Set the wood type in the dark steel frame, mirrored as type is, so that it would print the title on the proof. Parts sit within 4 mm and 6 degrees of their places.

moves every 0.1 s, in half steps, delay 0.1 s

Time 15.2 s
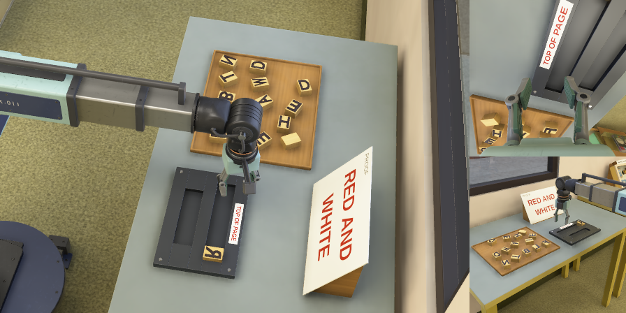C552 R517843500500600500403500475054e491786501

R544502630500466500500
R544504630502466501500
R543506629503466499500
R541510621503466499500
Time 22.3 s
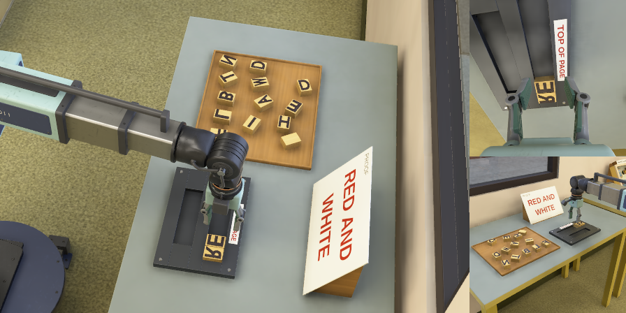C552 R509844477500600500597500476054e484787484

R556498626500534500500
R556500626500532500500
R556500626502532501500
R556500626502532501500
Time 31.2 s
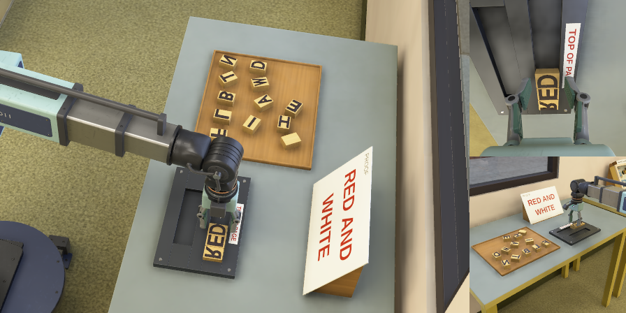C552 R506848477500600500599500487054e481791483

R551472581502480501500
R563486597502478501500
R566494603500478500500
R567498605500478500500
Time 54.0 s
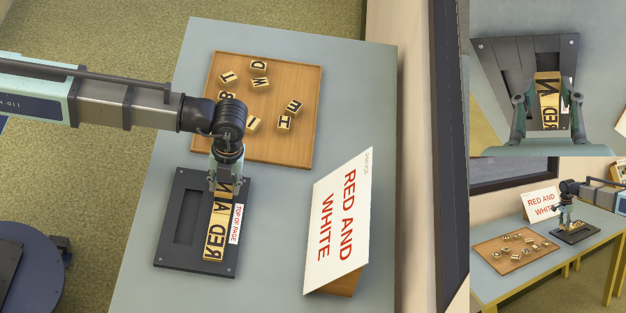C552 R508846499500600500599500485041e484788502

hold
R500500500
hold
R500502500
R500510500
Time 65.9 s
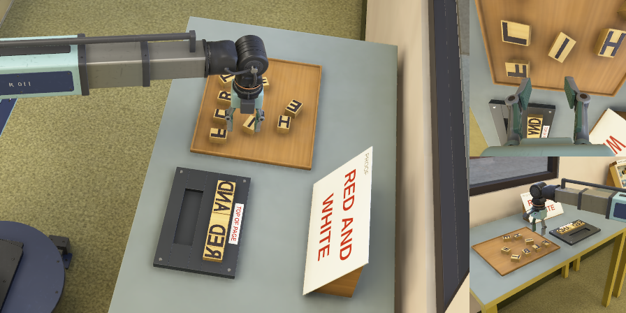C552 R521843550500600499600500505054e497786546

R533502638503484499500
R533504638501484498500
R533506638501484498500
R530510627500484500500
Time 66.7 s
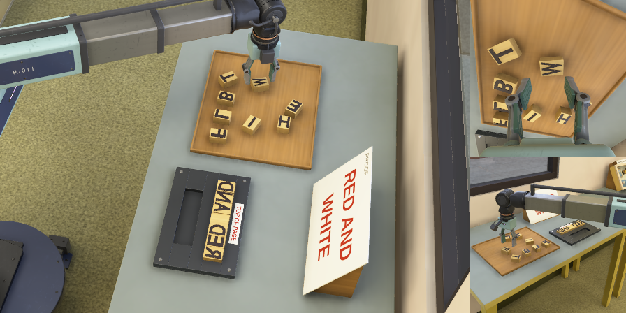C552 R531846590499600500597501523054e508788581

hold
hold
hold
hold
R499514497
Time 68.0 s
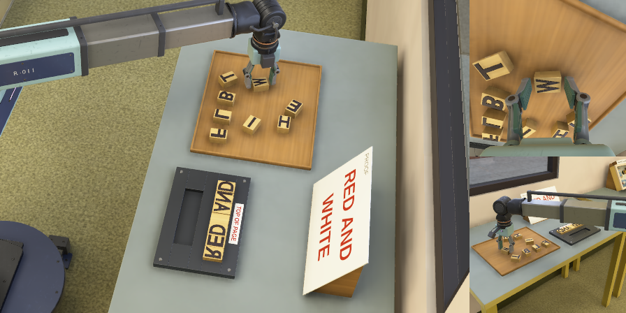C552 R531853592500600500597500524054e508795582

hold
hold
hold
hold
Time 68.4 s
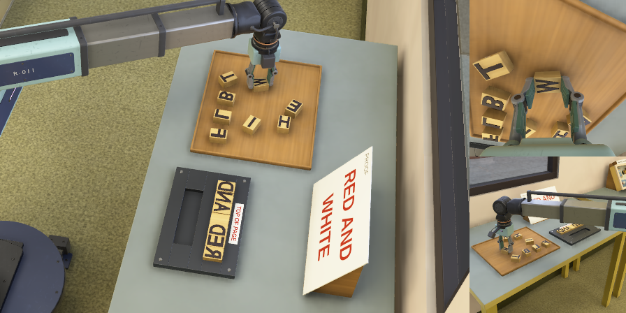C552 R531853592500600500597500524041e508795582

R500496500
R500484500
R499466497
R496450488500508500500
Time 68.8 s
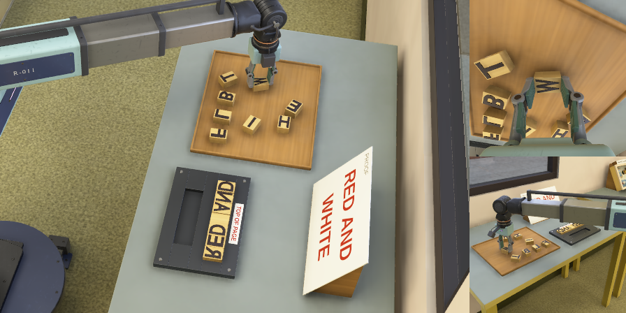C552 R531852592500600500597500524041e508794582

R489442472500518500500
R480450448500534500500
R472464427500548500500
R469480413500564500500
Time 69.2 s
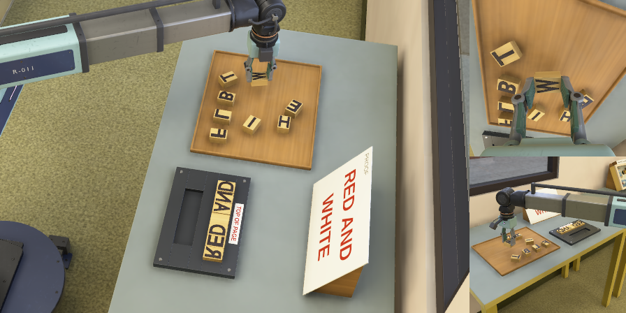C552 R528843584500600500600500508041e505785575

R466490406500574500500
R464496405500580500500
R465500404499582502500
R465500404499584502500
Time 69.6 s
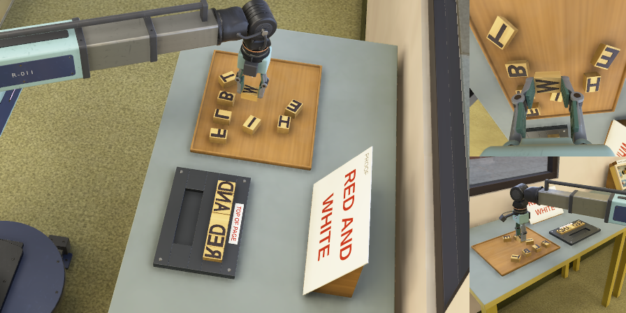C552 R522841568500600501593500463041e498784561

R466500406499584502500
R464500405498584499500
R464500405498584499500
R465500404498584499500
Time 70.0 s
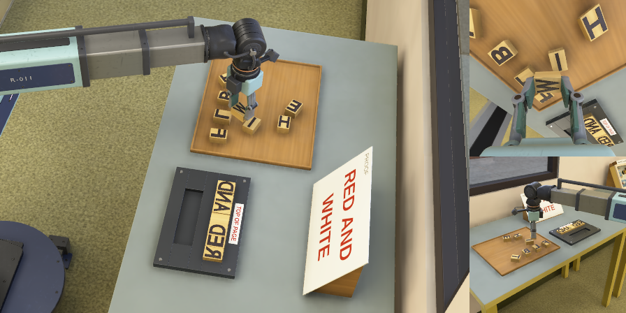C552 R517841554500600501569500427041e494784550

R467500405499584502500
R467500405499584502500
R464500405499584502500
R464500405500584500500
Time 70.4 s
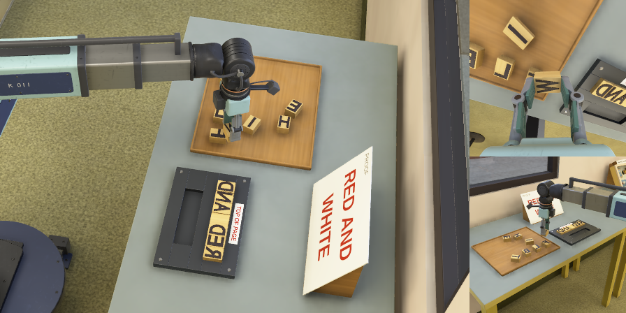C552 R511841537500600500525500403041e487784536

R464500405500584500500
R464500405500582500500
R464500405499582502500
R464500405499584502500
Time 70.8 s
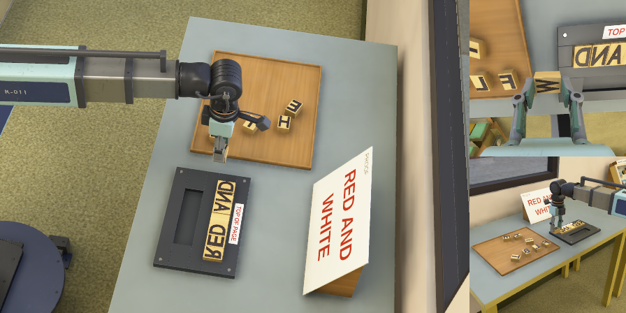C552 R504841519500600501470501405041e479784519

R467500405497584501500
R467502405498584499500
R467502405498584499500
R464502405500584500500
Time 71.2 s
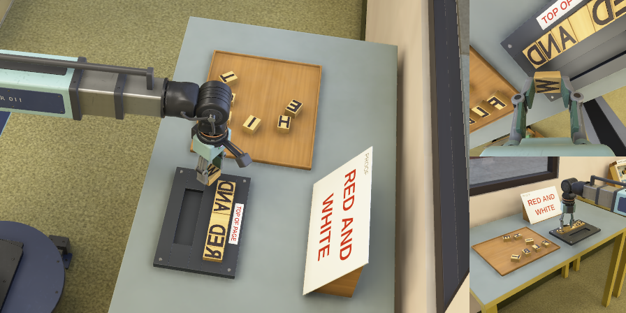C552 R499841505500600500432500426041e475784509

R464504405500584500500
R464506405499584502500
R466510406499582502500
R466514406499576502500
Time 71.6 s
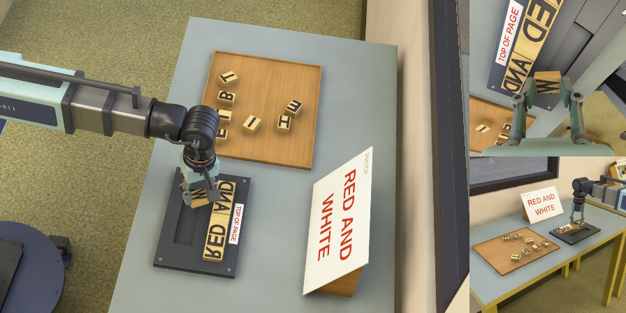C552 R493842488500600501405500468041e469785495

R467518409500568500500
R472518424498556499500
R479516443498542499500
R489512468497524501500
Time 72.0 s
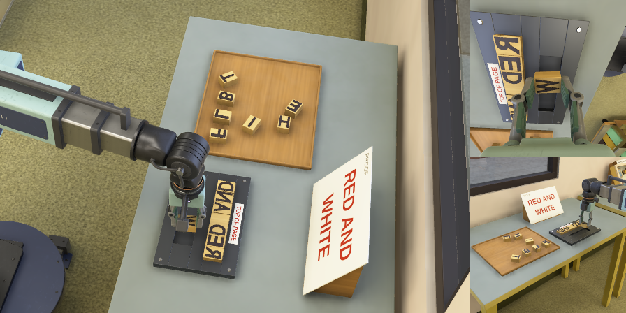C552 R487845473500600501400500509041e464788481

R495506485
hold
R500500500500500500500
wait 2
R499510502
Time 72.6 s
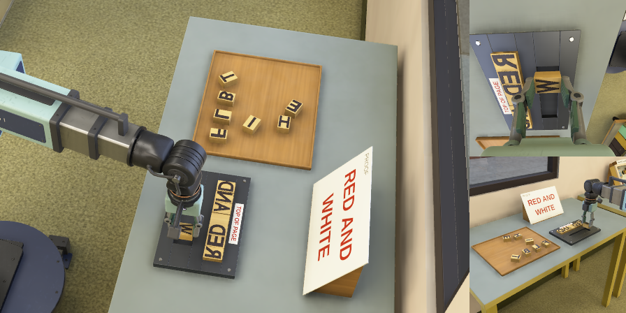C552 R487846471500600500401500514041e463788479

R499520502
R501526503
R502528501
R500526500
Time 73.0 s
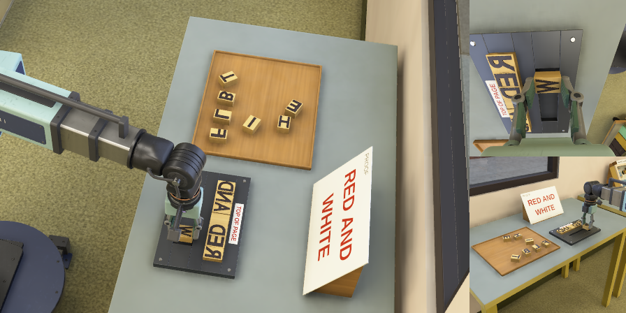C552 R487849471500600500401500514041e463791480

R499522497
R499516497
R499510497500500500510
R501506498500500500509
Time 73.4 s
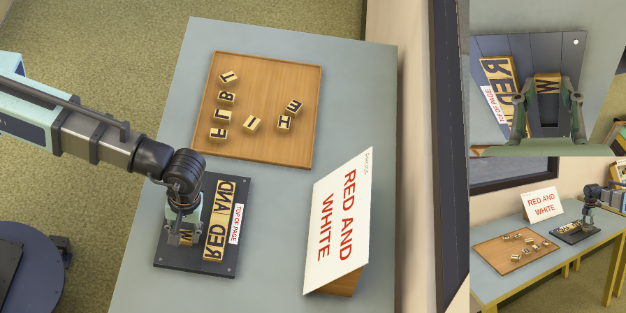C552 R487853471500600500401500514041e463794479

hold
hold
R500498500
R500484500
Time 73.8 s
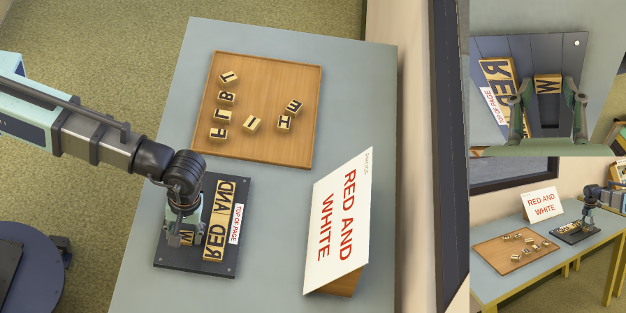C552 R487854471500600500401500514050e463794479

R501466503
R509454515500494500500
R521450531500484500500
R537460555500472500500
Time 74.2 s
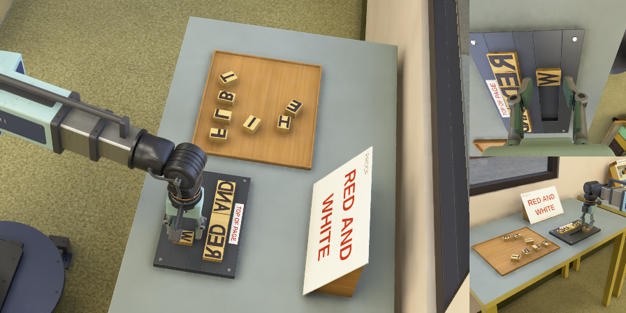C552 R488847473500600500401500510050e464789481

R551472574500462500500
R559486588500456500500
R563494592500454500500
R565498594502452501500
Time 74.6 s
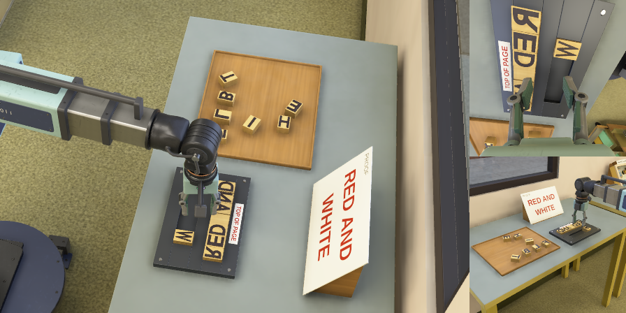C552 R496843484500600500401500490050e470786489

R565500594502452501500
R565500594503454499500
R563500592501454498500
R563500592501454498500
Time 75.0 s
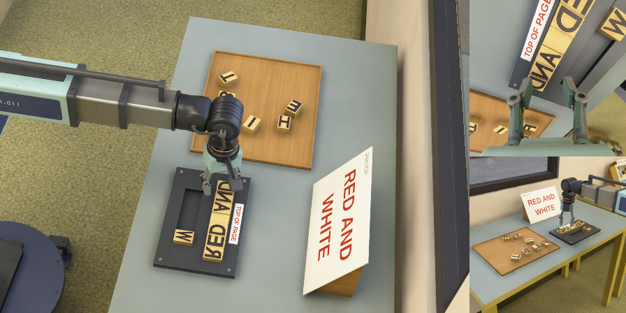C552 R508843502500600500409500460050e484786505

R565500594500454500500
R564500595500454500500
R564500595500454500500
R562500594501452498500
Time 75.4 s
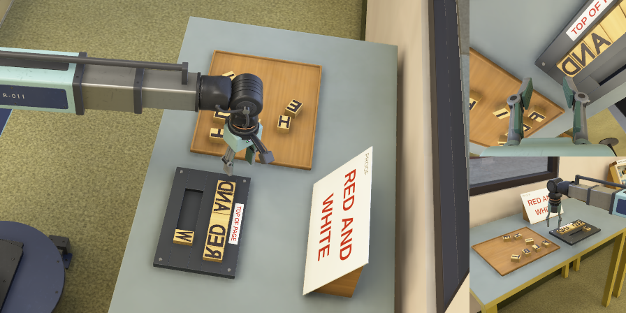C552 R518843516500600500421499439050e492786515

R563500592503452499500
R563500592502454501500
R565502594500454500500
R565504594500454500500
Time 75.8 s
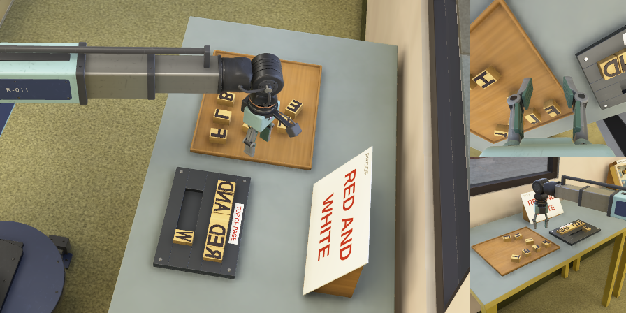C552 R529843532500600500441500419050e503786529

R563506592501454498500
R561508591503454499500
R557512587500454500500
R548512571500458500500
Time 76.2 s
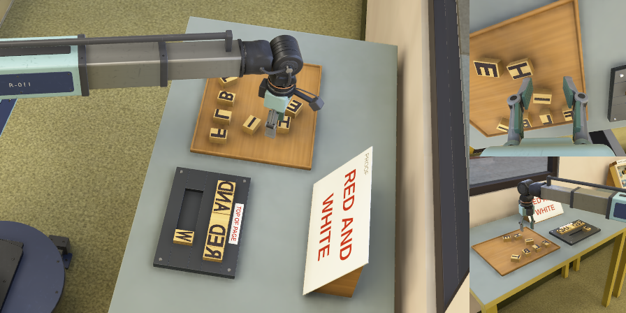C552 R540844548500600500465500406050e514787543

R536512552500466500500
R520508529501478498500
R509504512
hold
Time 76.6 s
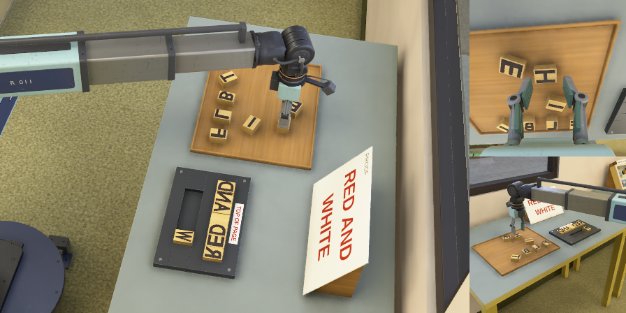C552 R546846557500600500484500401050e521788552

hold
R500516500
R502530501
R502536501
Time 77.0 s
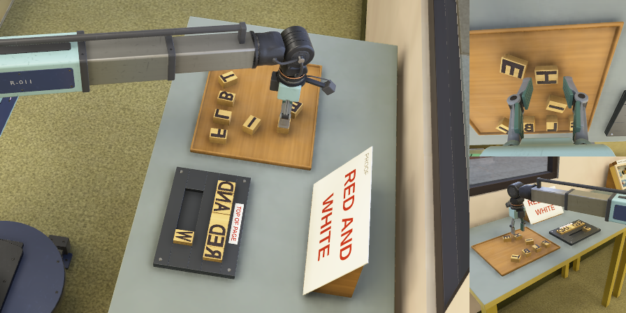C552 R546847557500600500484500401050e521789552

R502532501
R500522500
R500516500500500500476
hold
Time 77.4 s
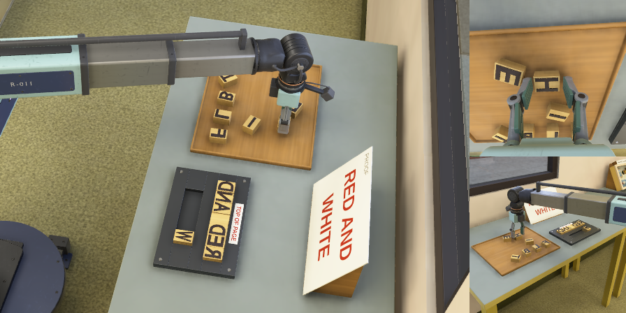C552 R546853557500600500484500401050e521794552

hold
hold
R500498500
R500484500
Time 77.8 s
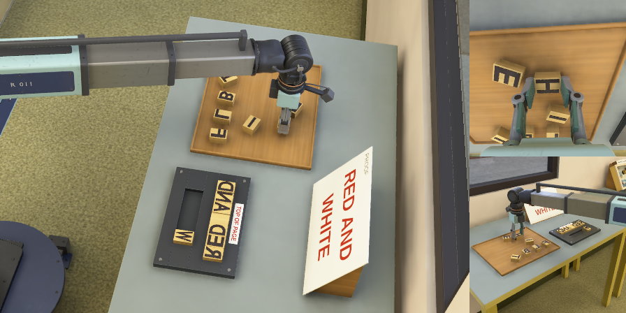C552 R546853557500600500484500401041e521795552

R498468499
R492450490500506500500
R482442475500514500500
R463448449500526500500
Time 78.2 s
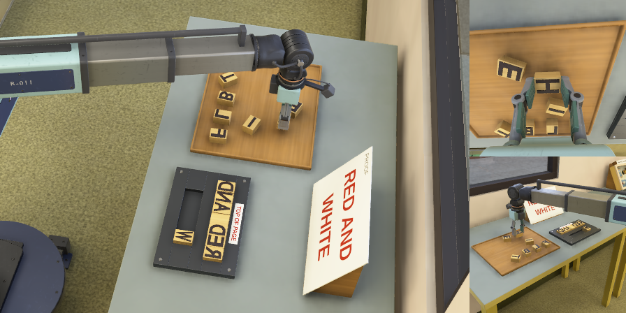C552 R545848556500600500483500402041e521791552

R444464426500536500500
R429480405500548500500
R422490394499556502500
R418496389499562502500
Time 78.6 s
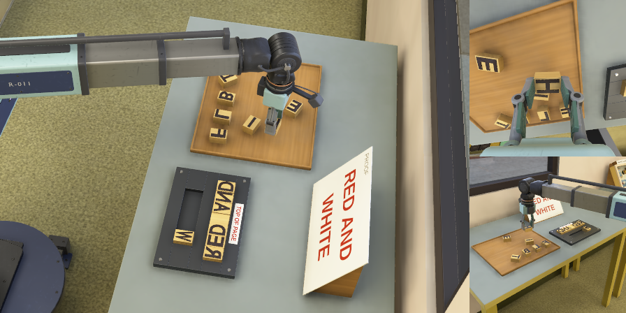C552 R536842544501600500461500408041e513785542

R418500389499564502500
R418500389500564500500
R418502389500564500500
R416500388500564500500
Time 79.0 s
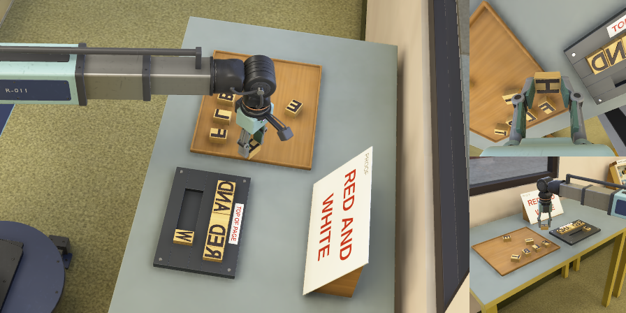C552 R522841525500600500430500429041e499784526

R416500388499564502500
R418500389499564502500
R418502389499564502500
R418506389500564500500
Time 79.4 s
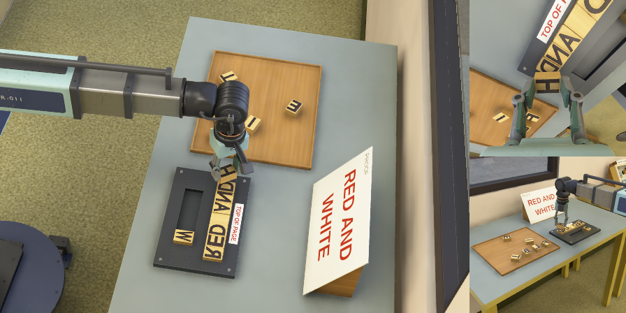C552 R508841505500600501408500460041e484784509

R420510390500564500500
R426516398497558501500
R435520411497552501500
R448520431497542501500
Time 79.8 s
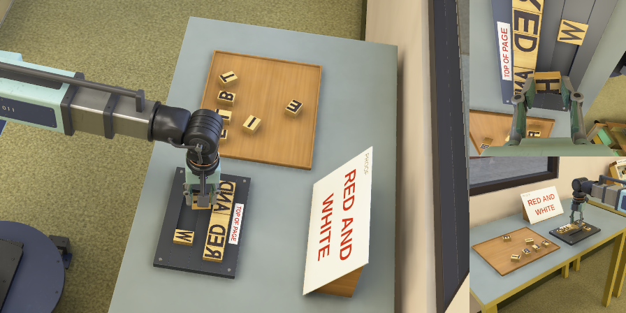C552 R494843487500600501400500496041e471786494

R463516449500532500500
R480512471500518500500
R491506488
hold
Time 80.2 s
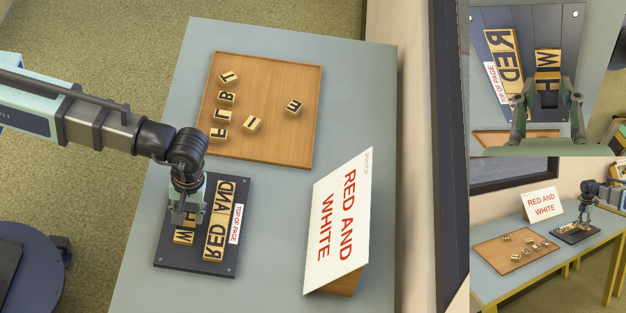C552 R488846479500600501401500513041e464788486

hold
R498510499
R498520496
R498528496
R499528497
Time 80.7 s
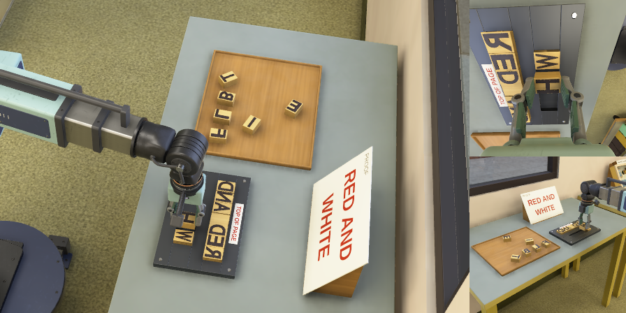C552 R488848478500600500401500514041e464790486

R500526500
R500522500
R499516497
R499510497500502500513
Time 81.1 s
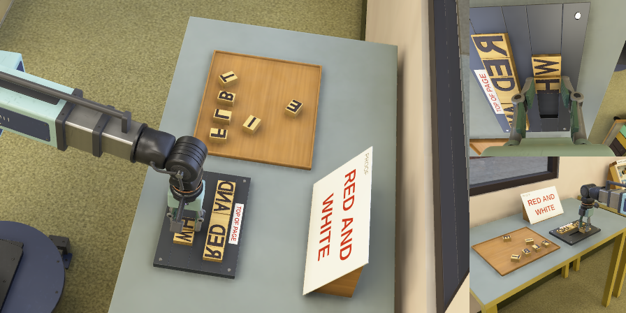C552 R487852478500600500401500514041e464793485

hold
hold
hold
hold
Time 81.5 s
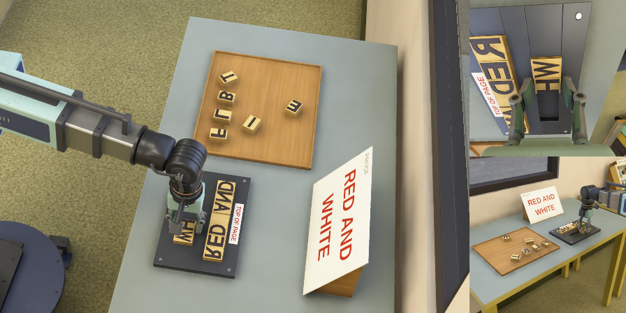C552 R487854478500600500401500514054e464794485

hold
R500498500
R500484500
R501468503500498500500
R508454514500490500500
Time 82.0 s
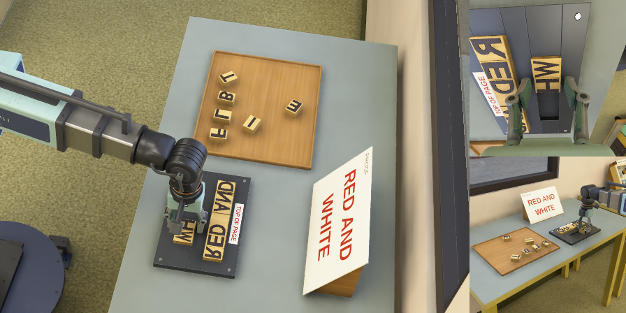C552 R487852478500600500401500514054e464794485

R517450534500482500500
R532460562500470500500
R543472587500460500500
R551486609500454500500
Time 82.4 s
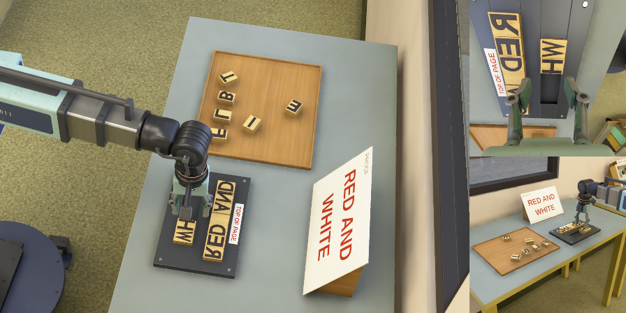C552 R492844487500600500400500499054e468787492

R556494619500452500500
R560498624500452500500
R562500625500450500500
R560500624502450501500
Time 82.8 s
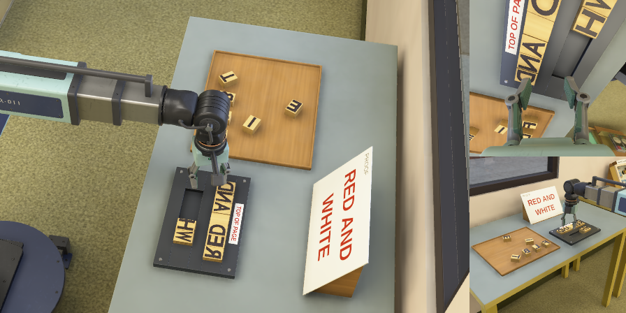C552 R501843504500600500403500474054e474786505

R559500625502450501500
R559500625503452499500
R559502625501452498500
R560504624501452498500
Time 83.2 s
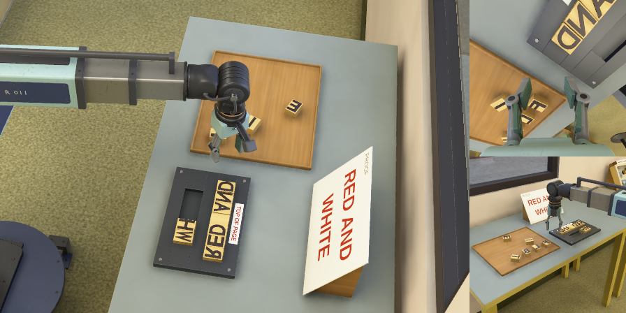C552 R511843526500600500415500447054e485786523

R559506623500450500500
R555510613502450501500
R548512602502452501500
R538512580503458499500
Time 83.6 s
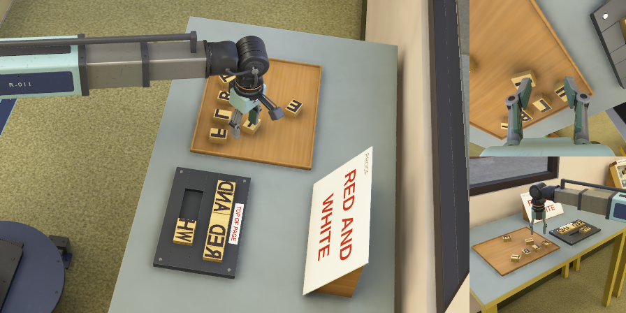C552 R522845548499600500437499422054e498787544

R528510557501464498500
R515508533
R508504514500488500500
hold
